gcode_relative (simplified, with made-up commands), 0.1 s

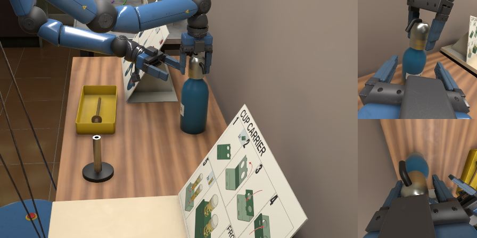R 671 -126 228, 0 0 -100, -100 8 0, 72. L 613 -62 199, 66 -73 -18, -74 -67 0, 94. Base. Camera 154 -1592 894, 27 83 -48, 96 -28 4

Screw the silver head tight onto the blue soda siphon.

T1 G91 G1 X-0.3 Y0.3 Z1.6
